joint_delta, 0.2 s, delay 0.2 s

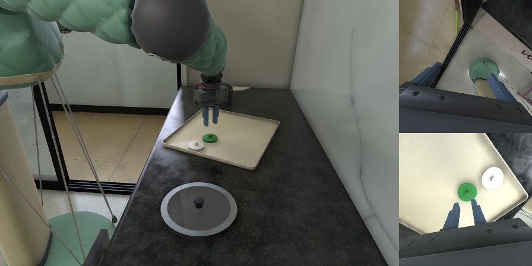R joints 81 48 -108 114 -107 70 -36, 655 -191 70, 0 0 -100, -96 -29 0, 27. L joints -11 65 12 139 73 -108 41, 456 451 242, 0 0 -100, 0 -100 0, 110. Torso joints 801. Base. Camera 393 -1066 515, 22 85 -47, 97 -24 0

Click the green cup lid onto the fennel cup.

R490505485492487483494500 L500500500499500500499500 B500500500
